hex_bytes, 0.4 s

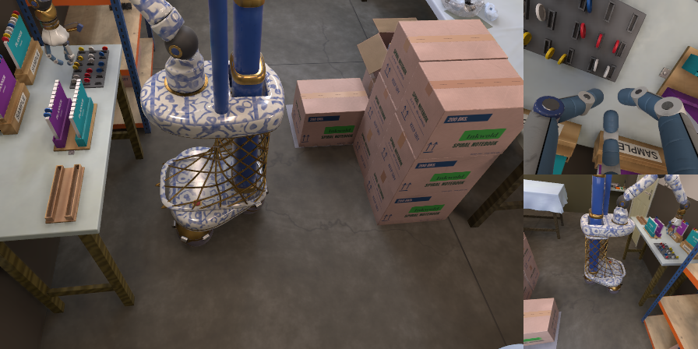R -696 1024 1268, 1 100 0, -1 0 -100, 20, tips 0 -18 146, 15 9 147, -16 9 146. Base. Camera 1915, 4 80 59, 100 -6 0

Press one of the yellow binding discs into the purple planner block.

75B39899F7F880C89CDB9800800800800800800800800800800800800
